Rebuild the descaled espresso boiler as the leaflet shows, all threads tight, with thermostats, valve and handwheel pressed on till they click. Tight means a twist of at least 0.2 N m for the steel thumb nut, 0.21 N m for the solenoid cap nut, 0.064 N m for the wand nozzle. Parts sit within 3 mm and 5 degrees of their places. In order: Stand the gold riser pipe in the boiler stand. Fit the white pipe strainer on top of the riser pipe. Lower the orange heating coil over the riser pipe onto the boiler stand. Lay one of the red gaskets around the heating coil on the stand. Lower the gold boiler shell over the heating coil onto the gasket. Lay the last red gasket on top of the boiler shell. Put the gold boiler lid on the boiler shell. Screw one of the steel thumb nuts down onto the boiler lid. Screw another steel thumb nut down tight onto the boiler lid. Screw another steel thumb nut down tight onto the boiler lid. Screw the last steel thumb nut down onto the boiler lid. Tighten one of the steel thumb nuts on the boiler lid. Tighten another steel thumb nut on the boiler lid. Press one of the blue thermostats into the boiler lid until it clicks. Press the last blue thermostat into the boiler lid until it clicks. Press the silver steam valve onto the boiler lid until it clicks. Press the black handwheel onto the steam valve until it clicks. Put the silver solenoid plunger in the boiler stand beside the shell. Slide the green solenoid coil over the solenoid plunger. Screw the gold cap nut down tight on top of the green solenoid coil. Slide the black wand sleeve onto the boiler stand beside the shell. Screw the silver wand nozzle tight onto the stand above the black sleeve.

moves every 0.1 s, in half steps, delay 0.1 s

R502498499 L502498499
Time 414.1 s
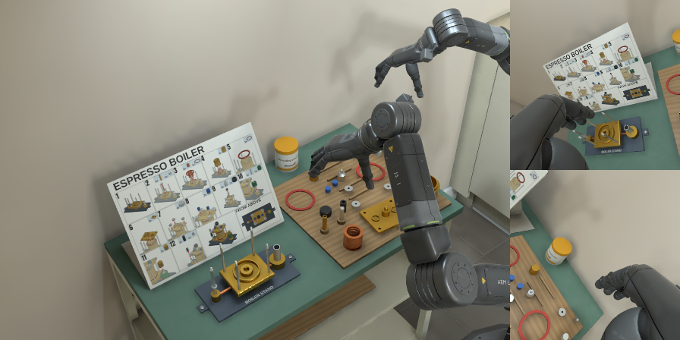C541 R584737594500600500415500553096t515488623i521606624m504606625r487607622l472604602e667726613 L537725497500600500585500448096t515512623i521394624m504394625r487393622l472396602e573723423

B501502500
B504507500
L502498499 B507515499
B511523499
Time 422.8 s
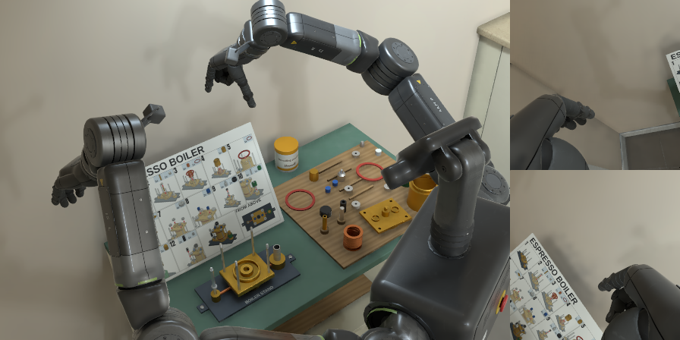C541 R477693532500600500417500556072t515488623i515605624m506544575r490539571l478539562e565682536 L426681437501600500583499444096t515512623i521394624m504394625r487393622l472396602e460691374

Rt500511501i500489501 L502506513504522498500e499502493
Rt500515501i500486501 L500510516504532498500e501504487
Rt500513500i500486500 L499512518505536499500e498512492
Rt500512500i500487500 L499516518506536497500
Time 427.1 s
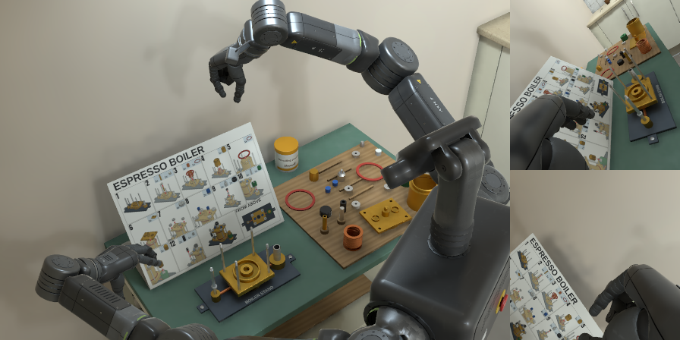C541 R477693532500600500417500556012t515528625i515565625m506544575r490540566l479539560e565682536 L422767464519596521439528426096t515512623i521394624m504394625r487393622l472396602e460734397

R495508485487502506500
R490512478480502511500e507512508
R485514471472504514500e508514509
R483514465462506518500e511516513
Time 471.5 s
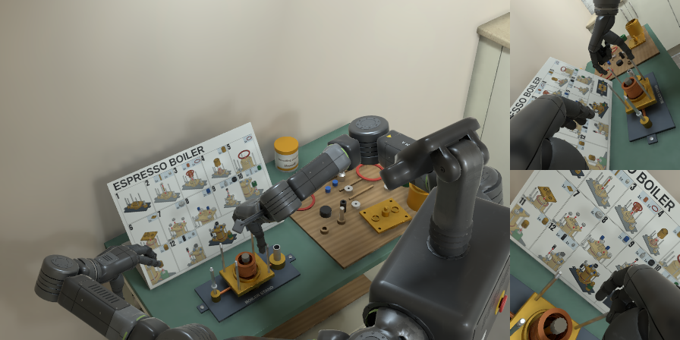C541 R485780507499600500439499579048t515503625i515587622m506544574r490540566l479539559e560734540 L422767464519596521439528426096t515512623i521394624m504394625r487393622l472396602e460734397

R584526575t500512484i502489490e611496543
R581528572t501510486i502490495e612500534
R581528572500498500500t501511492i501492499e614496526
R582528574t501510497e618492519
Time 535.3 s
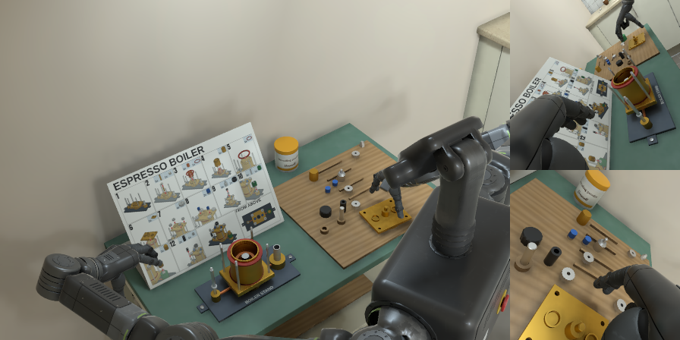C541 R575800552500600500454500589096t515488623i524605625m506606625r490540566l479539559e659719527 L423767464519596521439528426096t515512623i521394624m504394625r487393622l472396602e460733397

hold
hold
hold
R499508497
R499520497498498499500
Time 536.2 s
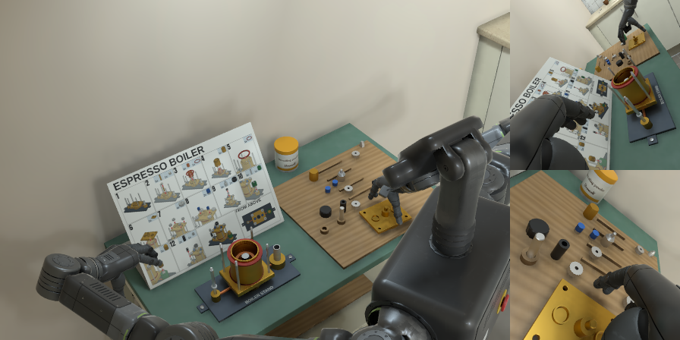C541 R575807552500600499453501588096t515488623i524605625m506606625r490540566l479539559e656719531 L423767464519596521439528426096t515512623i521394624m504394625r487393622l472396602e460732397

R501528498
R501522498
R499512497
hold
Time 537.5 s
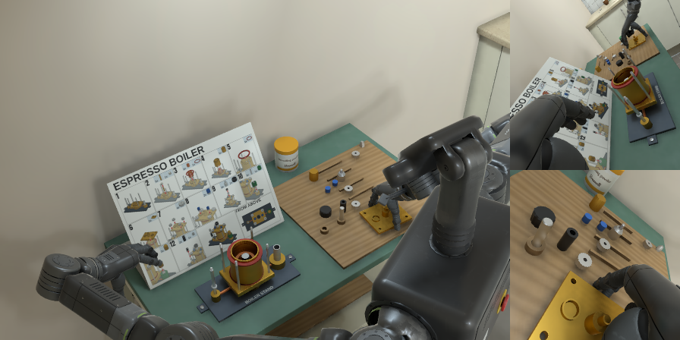C541 R575813552500600499453501588093t515493624i524603625m506598625r490540566l479539559e651719534 L423767464519596521439528426096t515512623i521394624m504394625r487393622l472396602e460732397

Rt500515502i500494501m500494500r500501499l500500499
Rt500528502i499488503m500488500r500500497l500500497
Rt501535501i499485503m500483499
R498490499m500482499r500500497l501500497
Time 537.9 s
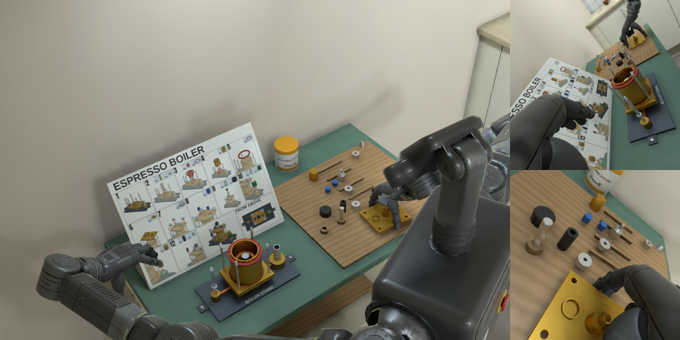C541 R575813552500600499453501588088t515496625i523600626m506598625r490540564l479539558e651719534 L423767464519596521439528426096t515512623i521394624m504394625r487393622l472396602e460732397

R498478499t501534500i499486503m500481499r500500497l501501498
R498468499l501501498
R499460497t500533500r500500497l500500498
R500462496l500500498e510490490 Le498500499
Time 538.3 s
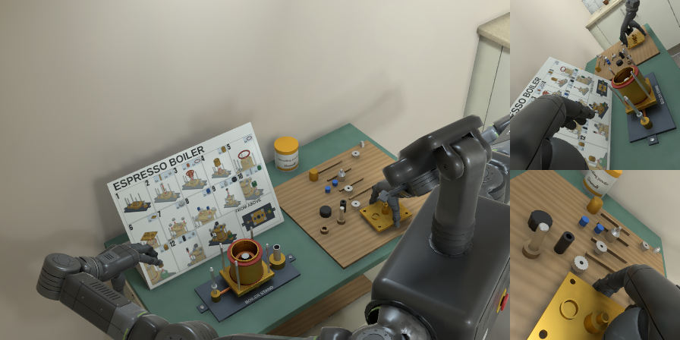C541 R575810552500600499453501588087t516497625i523599626m506598625r491540561l479540555e653718533 L423767464519596521439528426096t515512623i521394624m504394625r487393622l472396602e460732397

R499474497r500501497l500500498e503490495
Re500498500
Ri500486502r499501498l500501498
hold
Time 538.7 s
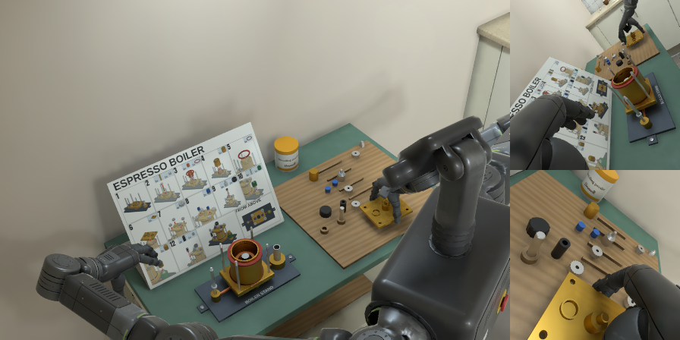C541 R575806552500600499453501588087t515497625i523599626m506598625r491541557l479540552e654717532 L423767464519596521439528426096t515512623i521394624m504394625r487393622l472396602e460732397

R499488497
R497474494r500502499l500501499
R489458491 L500498496
R462448478
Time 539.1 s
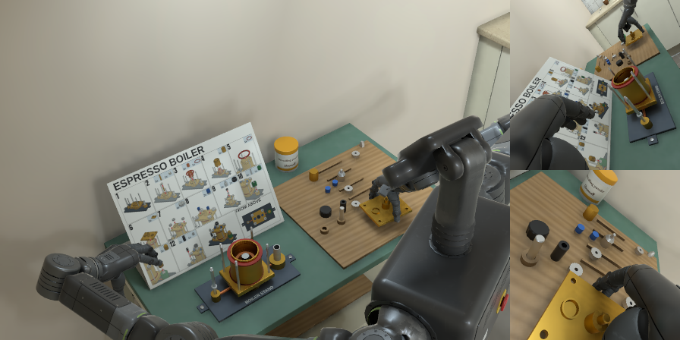C541 R574804552500600499453501588087t515497625i524599626m506598625r490542556l478542551e655717531 L423767464519596521439528426096t515512623i521394624m504394625r487393622l472396602e460732397

R436448463500498500500
R413452451499496502500
R403458447499496502500
R400460445499496502500
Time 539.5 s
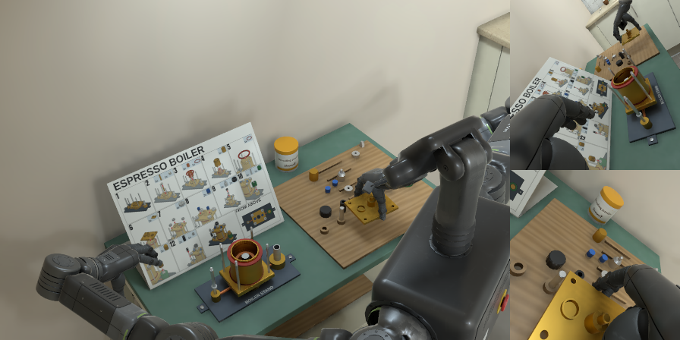C541 R561795545499600499452501588087t515497625i524599626m506598625r490543556l478542551e648718537 L423767464519596521439528426096t515512623i521394624m504394625r487393622l472396602e460732397

R403460445
R404460446501496503500e377498547
R403460445
R403460447501496503500
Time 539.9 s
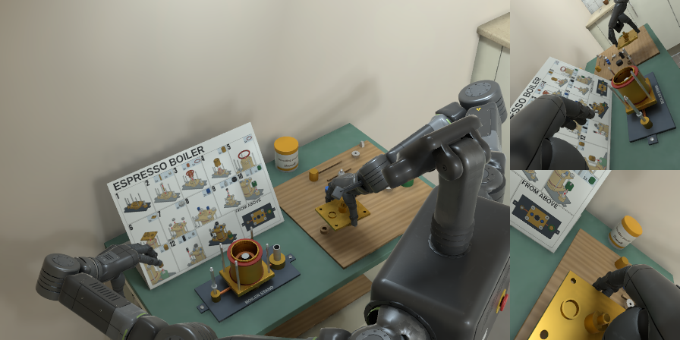C541 R540789534498600498449501586087t515497625i524599626m506598625r490543556l478542551e625721549 L423767464519596521439528426096t515512623i521394624m504394625r487393622l472396602e460732397

R404460446499496502500
R403460447498496503500
R403460445e376486496
R404460446499496502500e381482487
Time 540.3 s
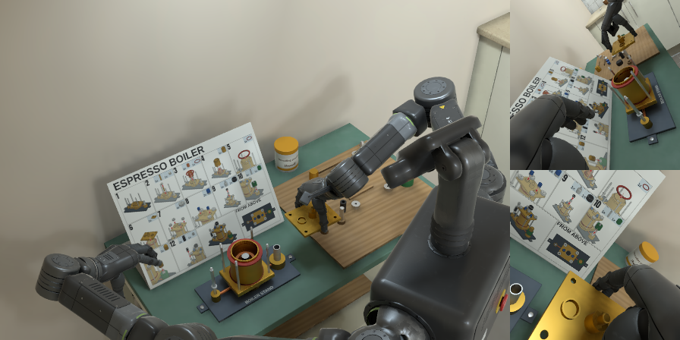C541 R520782523497600497447501585087t515497625i524599626m506598625r490543556l478542551e598719553 L423767464519596521439528426096t515512623i521394624m504394625r487393622l472396602e460733397

R404460446501496503500e387482480
R403460447500496504500e393486469
R402460446e398486465
R405460448499496502500e405486460
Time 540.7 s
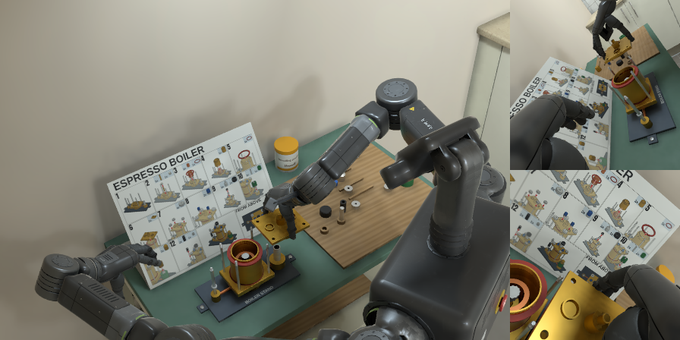C541 R499775512496600497445500584087t515497625i524599626m506598625r490543556l478542551e574716548 L422767464519596521439528426096t515512623i521394624m504394625r487393622l472396602e459733396

R410464449499496502500e411488454
R424482456e429496459
R443506467500498504500e449508469
R472520484t502533500i499487502e473514482
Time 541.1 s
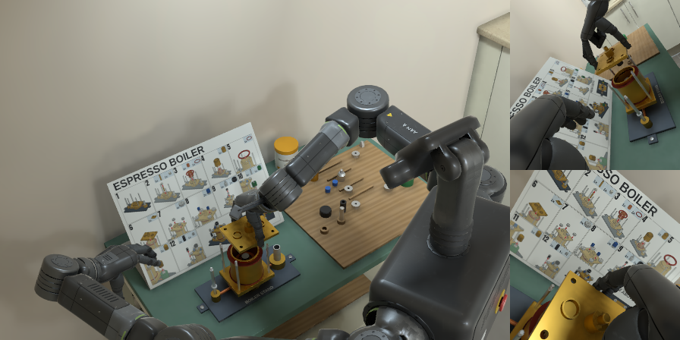C541 R481772503495600496444500583087t515497625i524599626m506598625r490543556l478542551e556714540 L422767464519596521439528426096t515512623i521394624m504394625r487393622l472396602e460732397

R491516495e489512491
R504512500e500510500
R504508500e500508500
R503502502500500500500e500502500
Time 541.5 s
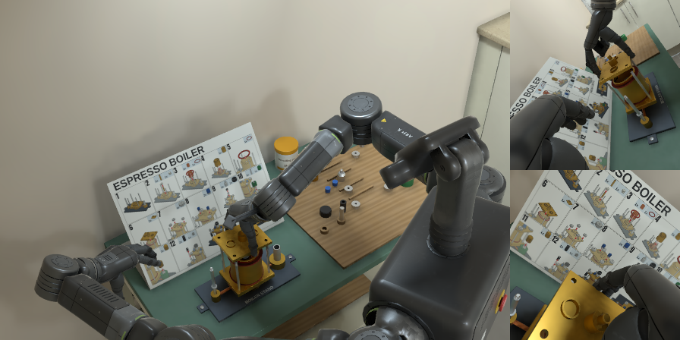C541 R479776501494600496443500582087t516497625i524599626m506598625r490543556l478542551e552717537 L422767464519596521439528426096t515512623i521394624m504394625r487393622l472396602e459733396

Re500500500
hold
hold
hold
hold
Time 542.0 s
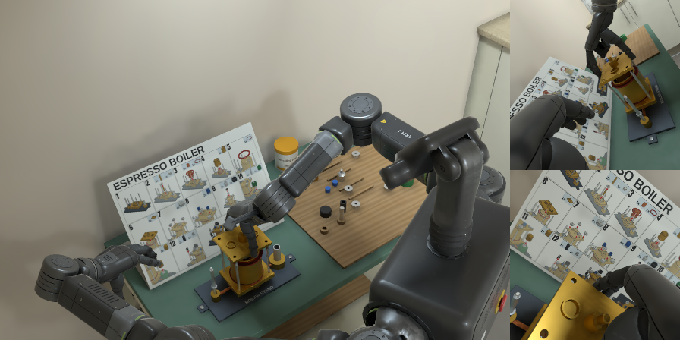C541 R479777501494600496443500582087t516497625i524599626m506598625r490543556l478542551e552718537 L422767464519596521439528426096t515512623i521394624m504394625r487393622l472396602e459733396

hold
R506492501
hold
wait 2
R502492497502500497500
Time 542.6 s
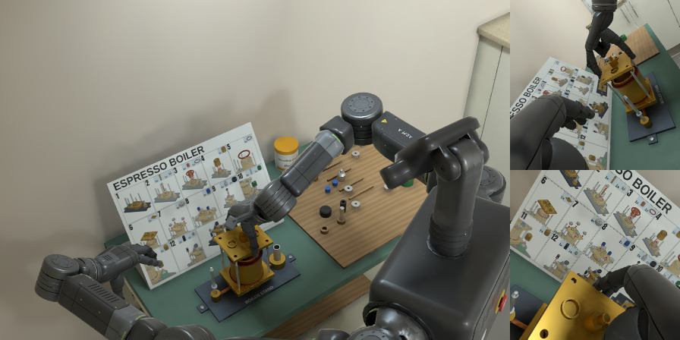C541 R479777502494600496443500582087t516497625i524599626m506598625r490543556l478542551e553718538 L422767464519596521439528426096t515512623i521394624m504394625r487393622l472396602e459733396

R502492497501500494500
R502492497502500492500
R501494498504500493500
R501498498t500532500m500481499
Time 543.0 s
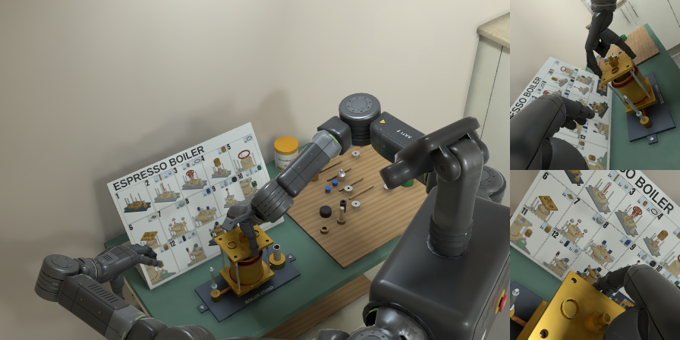C541 R479777501499600498443501582087t516497625i524599626m506598625r490543556l478542551e551718537 L422767464519596521439528426096t515512623i521394624m504394625r487393622l472396602e459733396

R503504499
R502506501
R503508499
R503506499
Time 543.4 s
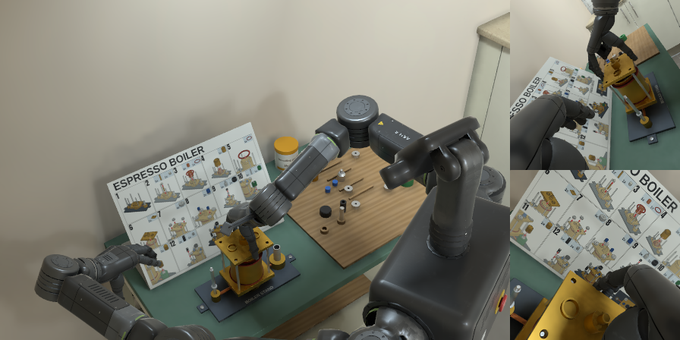C541 R479780501500600498443501582087t516497625i524599626m506598625r490543556l478542551e550718536 L422767464519596521439528426096t515512623i521394624m504394625r487393622l472396602e459733396

R503506499
R503506499e498502499
R503508499e498500499
R503506499
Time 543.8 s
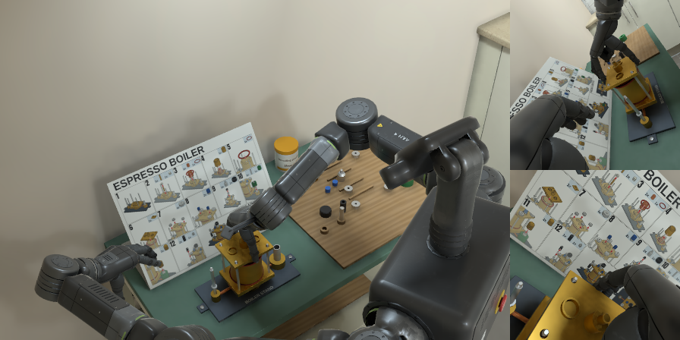C541 R479782501500600499443501582087t516497625i524599626m506598625r490543556l478542551e550720536 L422767464519596521439528426096t515512623i521394624m504394625r487393622l472396602e459733396

R503508499
hold
R503498499
R503494499
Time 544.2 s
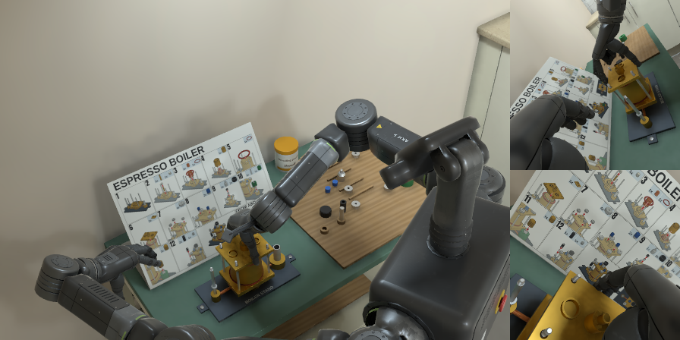C541 R479785501500600499443501582087t515497625i524599626m506598625r490543556l478542551e550721535 L422767464519596521439528426096t515512623i521394624m504394625r487393622l472396602e459733396

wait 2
R503498499t500516501i500493501m500490500
Rt499500500i500499500m500499500
R503498499t500499500i500501500m500501500
Rt500499500i500502500m500502500
Rt500499500i500502500m500502500
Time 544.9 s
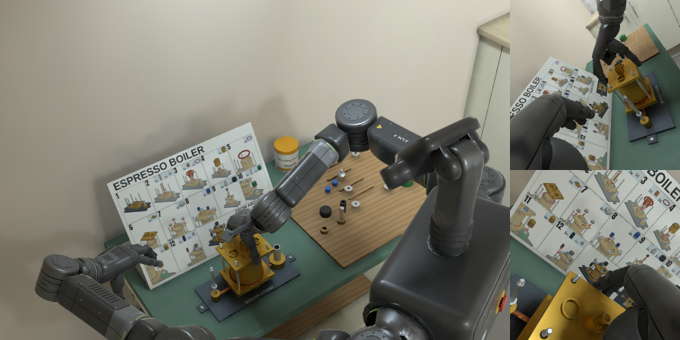C541 R479785501500600499443501582091t515494624i524601626m506600625r490543556l478542551e550721535 L422767464519596521439528426096t515512623i521394624m504394625r487393622l472396602e459733396

Rt500498500i500502499m500502500
Rt500495499i500503499m500506500r500500503l500499503
Rr500499504
Rt500497499i500504499r500498507l501498506
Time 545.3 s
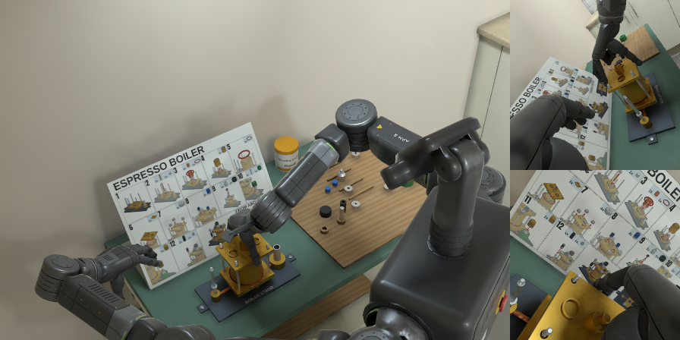C541 R479785501500600499443501582096t515491624i524603625m506604625r490542557l478541552e550721535 L422767464519596521439528426096t515512623i521394624m504394625r487393622l472396602e459733397

Rl500499504
Rt500499500r500500504l500500503
Rt500499500r500500502l500500502
Rr500500502
hold
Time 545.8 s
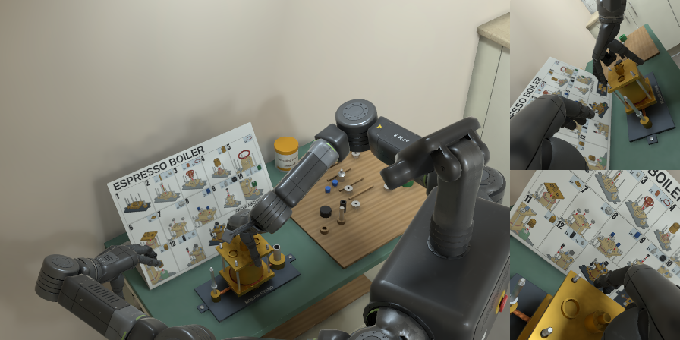C541 R479785501500600499443501582096t515488623i524606624m506606625r490541564l478540558e550721535 L422767464519596521439528426096t515512623i521394624m504394625r487393622l472396602e459733397

Rr500499502l500500501
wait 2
Rl501499501
hold
Ri500497501m500499500
R503488502t500506501i500491501m500494500
R507472504t500511501i500486501m500488500
R522458517500496500500t500512501i500488500m500488500
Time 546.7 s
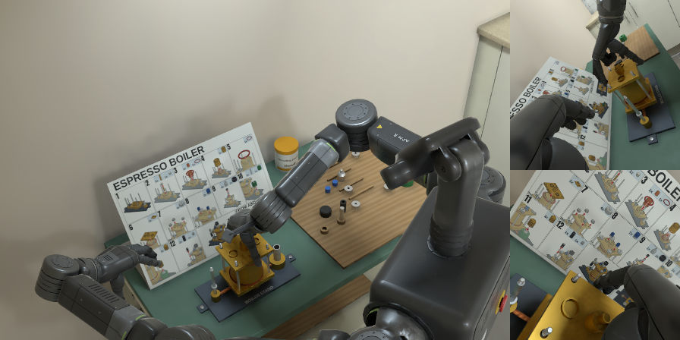C541 R479784501500600499443501582096t515489623i524602625m506605625r490540566l479539560e550721536 L422767464519596521439528426096t515512623i521394624m504394625r487393622l472396602e459733397

R546452533500492500500t500513500i500503500m500488500
R567466552500490500500t500512500m500488500e581474551
R579490563500488500500t500513500m500488500e596486550
R585508569500486500500t500513500m500488500e612496550
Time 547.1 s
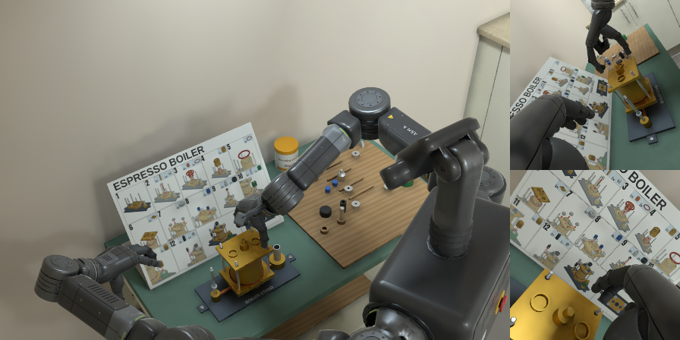C541 R487776507500600499440501580073t515506624i524599626m506588625r490540566l479539560e560716542 L422767464519596521439528426096t515512623i521394624m504394625r487393622l472396602e459733396

R587514570500486500500t500511500m500488500
R586516567500488500500t500509500m500493500
R586516567502488501500t500501500m500495500
R584516566501486498500t500501500m500497500e631506512
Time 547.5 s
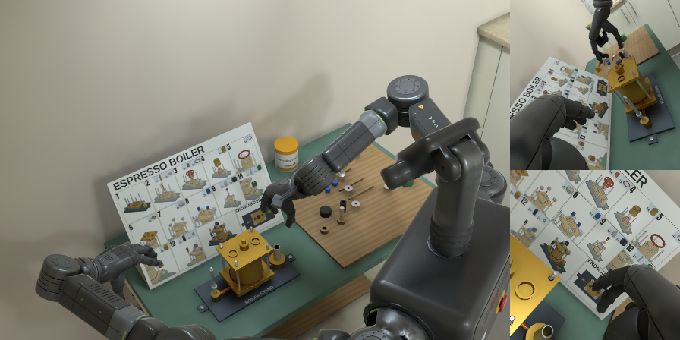C541 R504779522500600499432501574053t515520624i524601625m506574625r490540566l479539560e584716551 L423767464519596521439528426096t515512623i521394624m504394625r487393622l472396602e459733397

R584516566501486498500t500501500e626500500
R584516566500488500500e629500491
R584518566500488500500t500503500e628506481
R583516568500486500500t501510498i500493501m500494498r500501498l500500499e622506471
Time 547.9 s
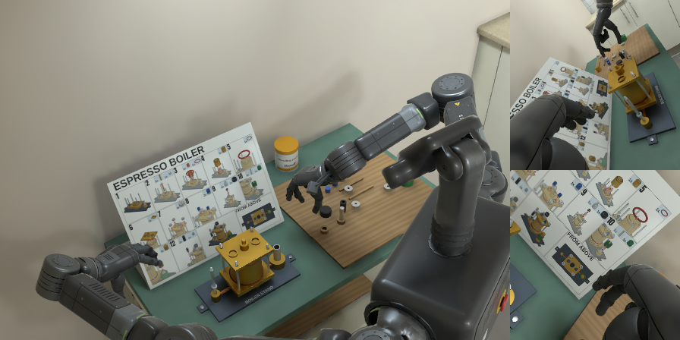C541 R522783536500600499426501567050t515521624i524601625m506571625r490540566l479539560e611717552 L423767464519596521439528426096t515512623i521394624m504394625r487393622l472396602e460733397

R584516566502486501500t499500500i500497500m500499500r500501500l500501500e613502463
R584518566502488501500t500499500i500493499m500501500l500500501
R582518565500488500500i500491499l500500501
R579530563501488498500i500489500
